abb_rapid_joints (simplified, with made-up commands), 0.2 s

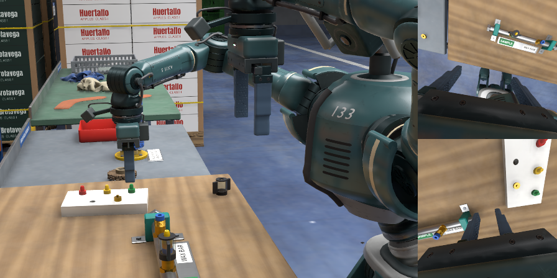R joints 120 48 -118 97 -71 83 -135, 476 -258 121, 0 0 -100, -3 -100 0, 34. L joints 153 42 -109 109 -40 100 -117, 311 167 329, 0 0 -100, 0 -100 0, 110. Torso joints 342. Base. Camera 520 991 512, -17 -95 -25, -98 18 -1
T_ROB_R: MoveAbsJ [120.1,47.9,-118.4,97.2,-71.0,83.1,-134.9], v10, fine, tool0;
T_ROB_R: g_MoveTo 34.3;
T_ROB_L: MoveAbsJ [152.6,42.1,-109.4,108.9,-39.9,99.9,-116.6], v10, fine, tool0;
T_ROB_L: g_MoveTo 110.0;
Set_torso [342.1];
Set_base [0.0,0.0,0.0];

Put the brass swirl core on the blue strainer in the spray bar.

T_ROB_R: MoveAbsJ [118.3,52.0,-118.9,92.9,-73.3,83.8,-142.0], v300, fine, tool0;
Set_base [-0.1,-0.1,0.0];
